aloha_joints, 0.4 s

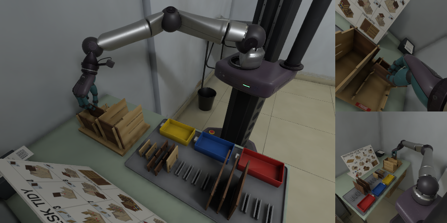R joints 54 78 68 48 -43 55 -43, 697 -275 130, -4 0 -100, 91 41 -3, 0, tips 16 41 124, 21 56 125, 4 55 124, -10 40 66, -21 39 60. Torso joints 682. Base. Camera 767 361 558, -44 -61 -66, -79 61 -5
[0.935, 1.367, 1.192, 0.833, -0.749, 0.957, -0.749, 0.00, 0.016, 0.041, 0.124, 0.021, 0.056, 0.125, 0.004, 0.055, 0.124, -0.010, 0.040, 0.066, -0.021, 0.039, 0.060, 0.682, 0.000, 0.000, 0.000]

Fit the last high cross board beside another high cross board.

[0.940, 1.365, 1.190, 0.842, -0.749, 0.952, -0.747, 0.00, 0.015, 0.047, 0.121, 0.021, 0.050, 0.123, 0.004, 0.049, 0.121, -0.010, 0.041, 0.066, -0.021, 0.039, 0.060, 0.682, 0.000, 0.000, 0.000]
